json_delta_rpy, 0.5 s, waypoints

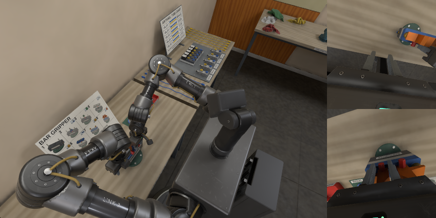R 418 -42 934, 0 0 -100, -4 100 0, 34. L 380 150 1042, 0 0 -100, 3 -100 0, 34. Base. Camera 103 384 1886, 27 -59 -76, -86 -50 9

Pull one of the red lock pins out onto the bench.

{"right": {"position": {"x": -4.9, "y": -0.2, "z": 0.2}, "grip": 0.09}, "left": {"position": {"x": 0.0, "y": 0.1, "z": 0.2}}}
